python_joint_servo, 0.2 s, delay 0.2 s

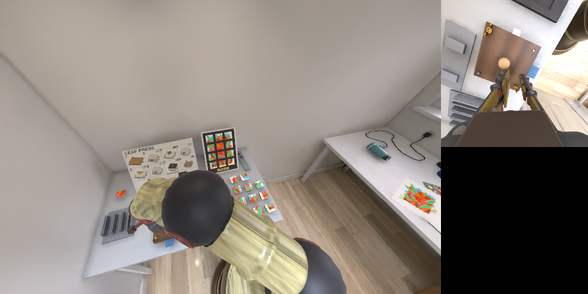R joints -62 11 40 93 0 35 115, 280 471 104, 1 2 -100, -81 -59 -2, 24. Torso joints 253. Base. Camera 53 195 924, 68 -5 -73, -6 -100 1
arm.servo_j([-1.079, 0.197, 0.690, 1.621, 0.007, 0.610, 2.014])
arm.gripper.move(0.024)
torso.move(0.253)
base.move(0.000, 0.000, 0.000)

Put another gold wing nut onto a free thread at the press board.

arm.servo_j([-0.842, 0.058, 0.689, 1.742, 0.047, 0.631, 1.601])
